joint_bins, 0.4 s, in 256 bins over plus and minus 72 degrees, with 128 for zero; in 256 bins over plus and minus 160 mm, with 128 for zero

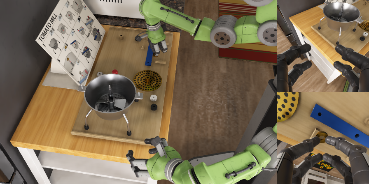R joints 35 -32 86 47 44 -139 93, 336 -426 70, -20 -5 -98, 21 -98 0, 8, tips 18 -12 146, 18 12 146, -18 6 144, -18 -8 144. L joints 23 -13 56 76 103 -129 73, 534 166 222, 38 -72 -58, -88 -47 -1, 44, tips 18 30 146, 18 -30 146, -18 -30 146, -18 30 146. Torso joints 834. Base. Camera 629 595 1003, -12 -64 -76, -98 19 0

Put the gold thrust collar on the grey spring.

103 139 139 112 148 107 170 0 128 134 126 128 120 125 128 120 125 128 136 125 128 128 128 128 128 128 128 90 128 128 128 128 128 128 128 128 128 128 128 128 128 128 128 128
